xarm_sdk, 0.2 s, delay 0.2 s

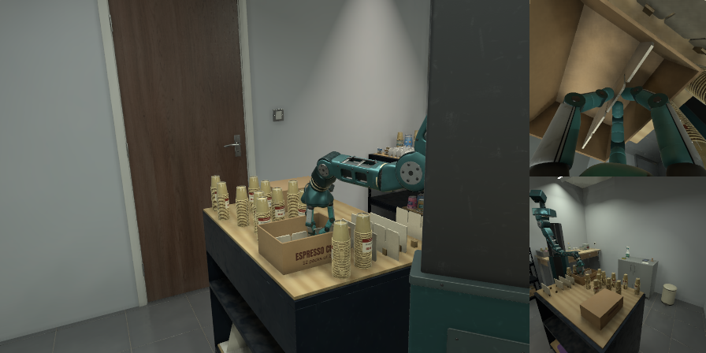R 299 433 100, 5 6 -100, -64 -76 -7, 14, tips 0 -16 153, 13 7 153, -13 8 152. Base. Camera -774 72 534, 87 44 -22, 43 -90 -5
arm.set_servo_cartesian([298.6, 432.9, 100.2, -175.8, 0.1, -40.0])
arm.set_gripper_position(80)
arm.move_thumb(0.0, -15.7, 152.6)
arm.move_index(12.9, 7.5, 152.6)
arm.move_middle(-13.0, 7.5, 152.3)
base.move(0.0, 0.0, 0.0)

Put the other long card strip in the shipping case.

arm.set_servo_cartesian([298.9, 433.1, 108.9, -175.8, 0.1, -40.0])
arm.move_thumb(0.0, -15.8, 152.4)
arm.move_index(12.5, 7.6, 151.8)
arm.move_middle(-13.1, 7.7, 152.3)
base.move(-0.1, 0.0, 0.0)
